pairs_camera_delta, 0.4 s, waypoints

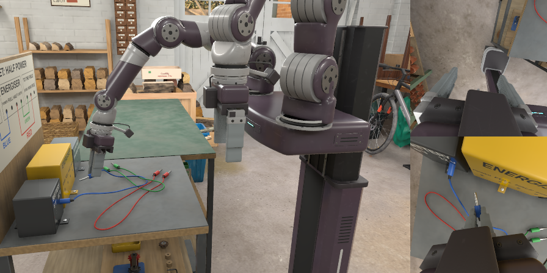R -340 108 1022, -20 97 14, -66 -24 71, 13. L 42 18 643, -2 95 31, -17 -31 94, 94. Base. Camera 517, 2 -95 -31

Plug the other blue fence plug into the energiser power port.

R: position x=-1 y=+20 z=-14 rotation rx=-0.9 ry=+21.7 rz=+8.6 grip=-12 | L: position x=+0 y=+0 z=+1 rotation rx=-0.1 ry=+0.0 rz=+0.1 | base forward=+0 left=+0 turn_left=+0.0
